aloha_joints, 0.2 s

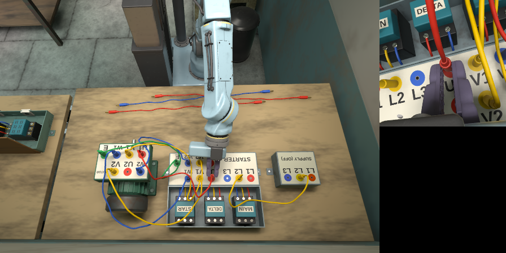R joints 87 18 -1 103 -35 13 33, 60 -608 100, -8 -76 -64, -99 10 0, 10. Torso joints 291. Base. Camera 13 -753 779, -3 40 -92, 100 -1 -4
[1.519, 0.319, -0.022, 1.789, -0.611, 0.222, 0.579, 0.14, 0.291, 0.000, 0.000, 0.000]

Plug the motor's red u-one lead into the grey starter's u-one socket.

[1.507, 0.323, -0.040, 1.801, -0.614, 0.204, 0.595, 0.00, 0.291, 0.000, 0.000, 0.000]
